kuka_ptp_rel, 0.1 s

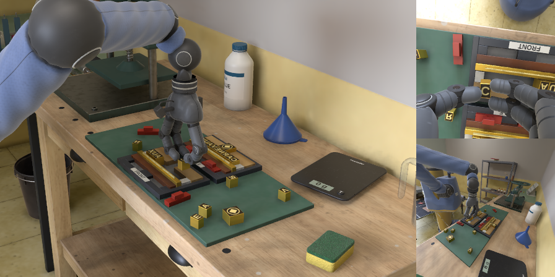R joints 6 133 -6 115 -74 39 51, 488 -633 959, -4 -1 -100, 44 90 -2, 11, tips 0 -18 159, 15 16 160, -15 16 161. Torso joints 399. Base. Camera -680 -1281 1626, 81 41 -42, 45 -89 1

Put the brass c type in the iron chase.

PTP_REL {A1 0.32, A2 -0.08, A3 -0.23, A4 0.46, A5 0.46, A6 -0.21, A7 1.51}
GRIP(0.0)
